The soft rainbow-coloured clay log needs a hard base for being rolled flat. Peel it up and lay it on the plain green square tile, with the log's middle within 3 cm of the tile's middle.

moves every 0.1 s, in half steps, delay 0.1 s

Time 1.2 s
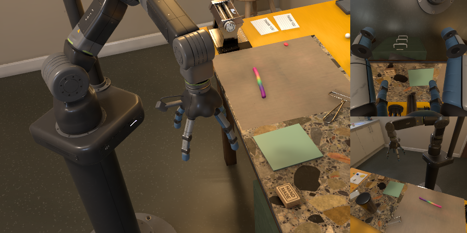C539 R492692461500600500559500581150t500414647i586500647m500586647r414500647e450620542

hold
R504502508t500506500i494500500m500494500r506500500
R509504518t500512500i489500500m500489500r511500500
R517510538500502500500t500511500i489500500m500489500r511500500
R526514556t500509499i490500499m500490499r510500499
R536520578500504500500t500506500i489500500m500489500r511500500
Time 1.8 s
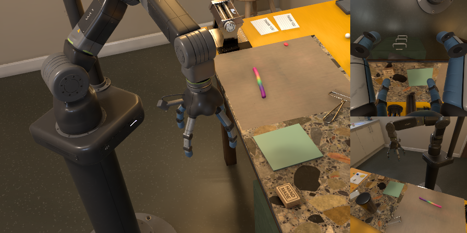C539 R493692464500600500559500581134t500425647i575500647m500575647r425500647e450621544

R543526594t500505500i489500500m500489500r511500500
R550530608500504500500t500505500i488500500m500488500r512500500
R552532615t500507500i489500500m500489500r511500500e482518561
R553532616500504500500t500508500i489500500m500489500r511500500e482518558
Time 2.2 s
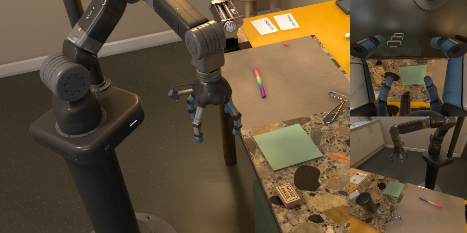C539 R500696478500600500560500580113t500433647i562500647m500562647r438500647e448623554

R553532616t500508500i488500500m500488500r512500500
R553530616500504500500t500509500i488500500m500488500r512500500
R552530618t500509500i488500500m500488500r512500500
R553530616500504500500t500509500i488500500m500488500r512500500
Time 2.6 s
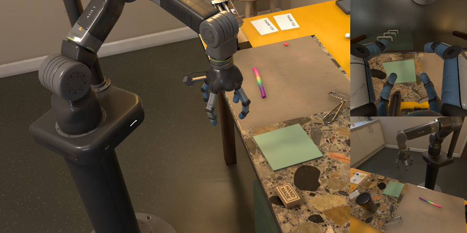C539 R509702498500600499562500578089t500443647i548500647m500548647r452500647e445627563

R552532615t500511500i489500500m500489500r511500500
R553532616502504501500t500512500i494500500m500494500r506500500e494530535
R553532616t500512500i496500500m500496500r504500500e495528530
R553532616501504498500t500504499i493500498m500493498r507500498
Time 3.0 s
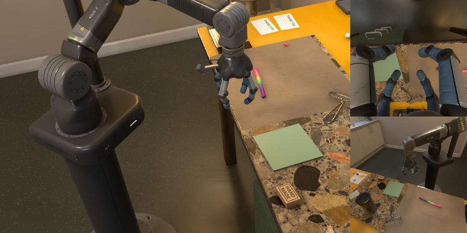C539 R517706515500600499564501577066t500454647i536500647m500536647r464500647e444633571

R553532616t500512496i479500492m500479492r521500492
R552532615501504498500t500504500i501500500m500501500r499500500
R552532615t500508498i494500498m500494498r506500498
R552534615502504501500t500498502i511500504m500511504r489500504
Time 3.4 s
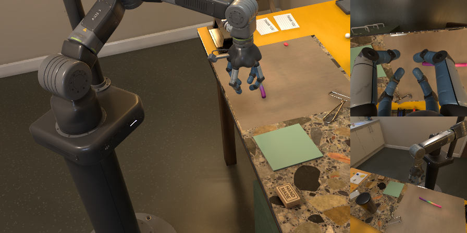C539 R527712537500600499565500576039t500468645i523500643m500523643r477500643e444639576

R552538615e519542508
R550546608500504500500e523544504
R545554601
R539560583501504498500i501500500m500501500r499500500
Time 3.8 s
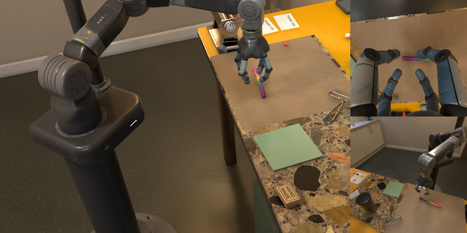C539 R536718557499600500567501574050t500466647i533500647m500533647r467500647e447647578

R528562563
R517554538
R509544521
R504528508
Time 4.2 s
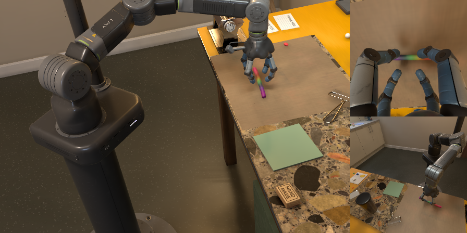C539 R541728569500600500568500573051t500466647i534500647m500534647r466500647e451655578

R503514503
R500504500500500500500
R500502500
hold
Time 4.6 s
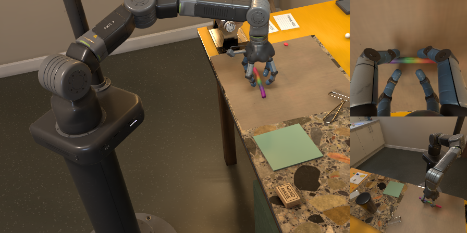C539 R542732570500600500568500573051t500466647i534500647m500534647r466500647e451657578

Rt500501500i499500500m500499500r501500500
R502502501t500502499i497500499m500497499r503500499
R503506503t500504499i494500499m500494499r506500499
R506510505t500501499i498500499m500498499r502500499
R503512505t500503500i496500499m500496499r504500499
R503512503t500500501i502500501m500502501r498500501e503500497
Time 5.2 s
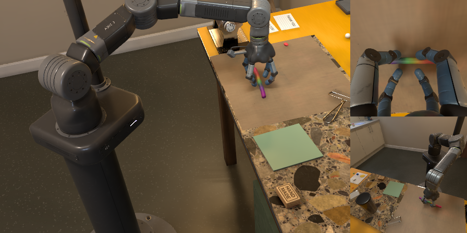C539 R542733571500600500568500573045t500469646i530500646m500530646r470500646e452658578

R502514501i502500501m500502501r498500501e501496498
R500514500e503496497
R500514500e501500498
R498514499e501500498
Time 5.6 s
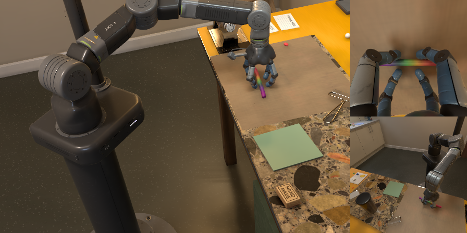C539 R542736571500600500568500573046t500469647i531500646m500531646r469500646e452658578

R500500500
hold
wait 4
Rt500502500i498500500m500498500r502500500
Rt500508500i492500500m500493500r507500500
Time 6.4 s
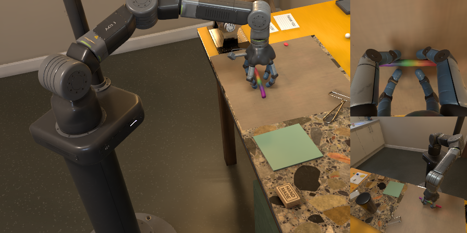C539 R542736571500600500568500573046t500469647i531500647m500531646r469500646e452658577

Rt500512500i488500500m500488500r512500500
Rt500511500i488500500m500488500r512500500
Rt500503499i496500499m500496499r504500499
Rt500504498i494500498m500494498r506500498
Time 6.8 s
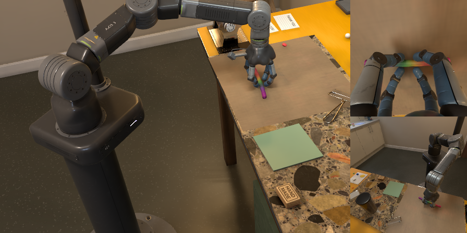C539 R542735571500600500568500573026t500480647i522500647m500522647r478500647e452657577

Rt500505498i494500498m500495498r506500498
hold
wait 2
R500494500
R500484500
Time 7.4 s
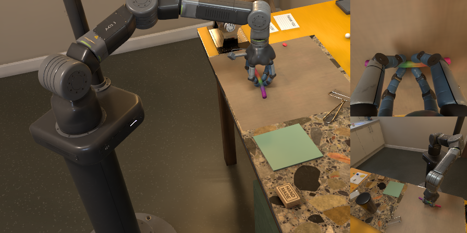C539 R542736571500600500568500573021t500482646i519500646m500520646r481501647e452658577

R500470500
R500456500
R500442500
R500436500
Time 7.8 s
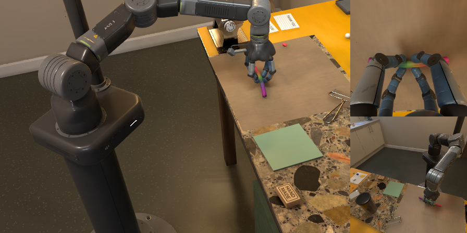C539 R542731571500600500568500573021t500482646i518500646m500520646r481501647e452656577

R500452500
hold
hold
hold
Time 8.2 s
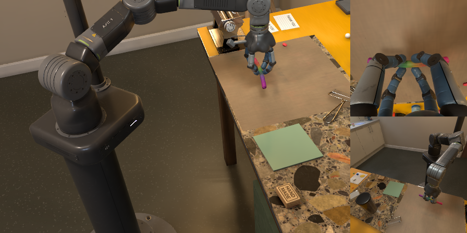C539 R542723571500600500568500573021t500482646i518500646m500520646r481501647e451653577

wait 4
R501492483500504500500
R503486466500508500500
R505476439500516500500
R506474421500520500500
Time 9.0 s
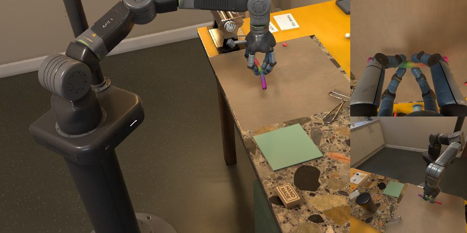C539 R543722569500600500569500572021t500482646i518500646m500520646r481501647e452652576

R510472398500522500500
R512472381500524500500
R512476368500524500500e530484452
R512482366500524500500e533488446
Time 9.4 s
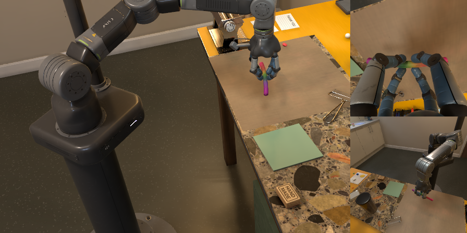C539 R544718553500600500578500563021t500482646i518500646m500520646r481501647e454650572

R512490363498524499500e535492443
R513496361498524499500
R513498361498524499500
R513500361500524500500
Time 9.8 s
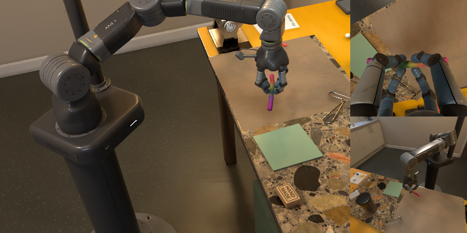C539 R546715530500600500586500551021t500482646i518500646m500520646r481501647e460649562

R512504363500524500500
R512510363500524500500
R511526373500524500500e536522418
R509542387500524500500e531528424
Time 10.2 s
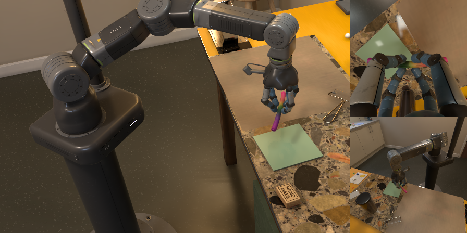C539 R548716507500600500592500539021t500482646i518500646m500520646r481501647e467651550

R507556417500520500500e522530443
R504560446498516499500
R502554473
R502540486
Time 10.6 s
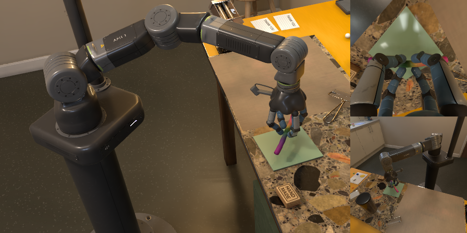C539 R550724491500600500596500527021t500482646i518500646m500519646r481501647e472656539

R501522496
R501510498
hold
hold
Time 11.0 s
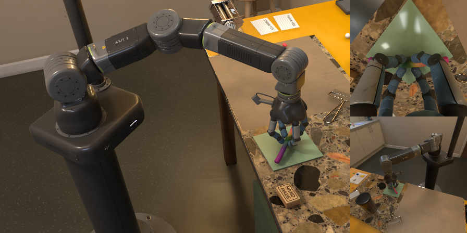C539 R550729489500600499597500525021t500482646i518500646m500519646r481501647e472659538

hold
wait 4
R500502500502500501500
R499506502
R499512502
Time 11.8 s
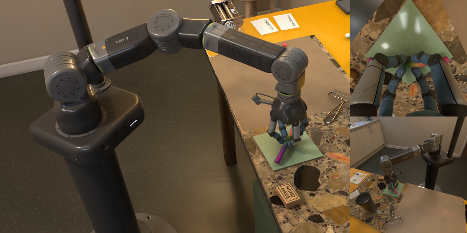C539 R550729489500600500597500525021t500482646i518500646m500519646r481501647e472659538

R499514502
R500516500
R500514500e501500496
R500514500e501496493
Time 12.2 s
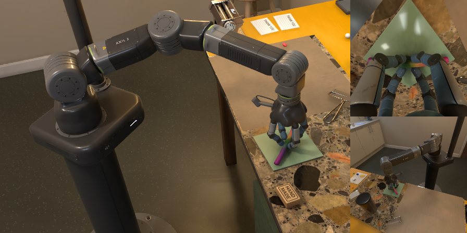C539 R550732489500600500597500525021t500482646i518500646m500519646r481501647e473660538

R500514500
R500514500
R500516500
R500500500
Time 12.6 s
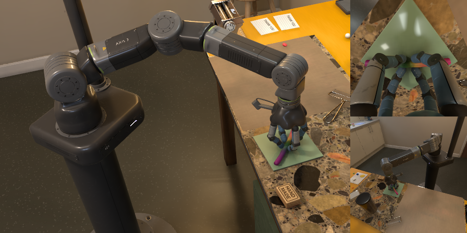C539 R550734489500600500597500525021t500482646i518499646m500519646r481501646e473660537

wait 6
Rt500501500i498501499m500498499r503499499
Rt500495500i504501500m500503500r497499500
Rt500490500i510501500m500509500r491499500
Rt500489500i511500500m500510500r490499500
Rr492500500
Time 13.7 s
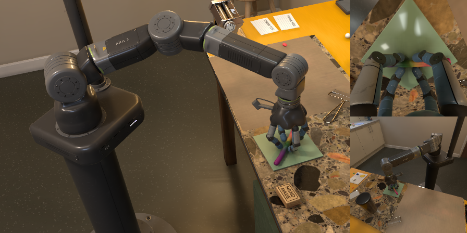C539 R550734489500600500597500525033t500475646i524500646m500524646r476500646e473660538

Rr495500500
hold
Rt500499500i501500500m500501500
R502492501t500496500i504500500m500504500r496500500
R502478501t500499500i501500500m500502500r499500500
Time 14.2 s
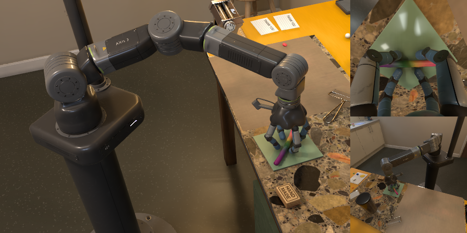C539 R550734489500600500597500525043t500470646i530500646m500530646r470500646e473660538

R500454500t500494500i506500500m500506500r494500500
R500428500t500494500i506500500m500506500
R500406500t500494500i506500500m500506500r494500500
R501392498t500491500i510500500m500509500r490500500
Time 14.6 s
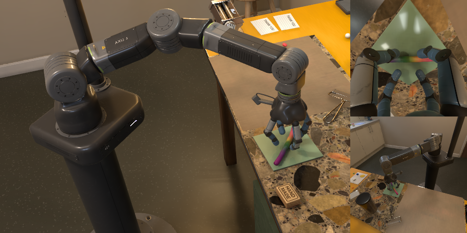C539 R550728490500600500597500525055t500464646i535500646m500535646r465500646e472658537

R498396499502500501500t500490500i511500500m500511500r488500500e491458479
R498410499t500492500e491462479
R500438500r495500500
hold
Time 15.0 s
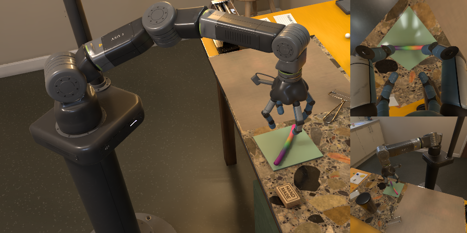C539 R550710489500600500597500525076t500454646i546500646m500546646r454500646e471651535

hold
hold
hold
hold
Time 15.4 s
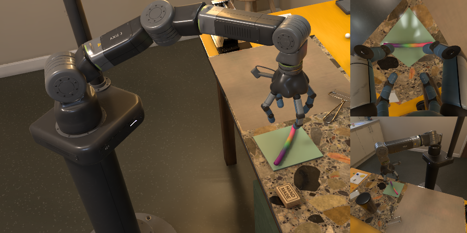C539 R550706489500600500597500525079t500452646i547500646m500547646r452500646e470649534

hold
hold
hold
hold
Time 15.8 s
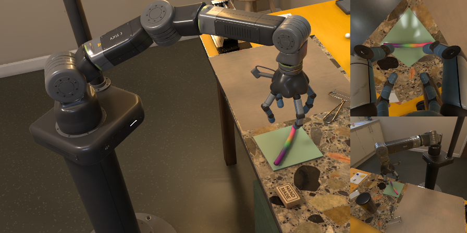C539 R550706489500600501597500525079t500452646i547500646m500547646r452500646e470649534

hold
hold
hold
hold
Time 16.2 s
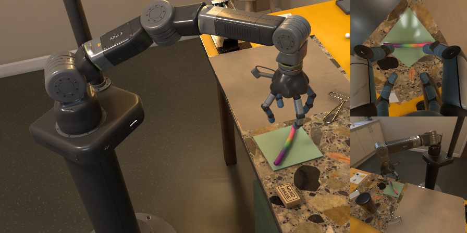C539 R550706489500600501597500525079t500452646i547500646m500547646r452500646e470649534

done
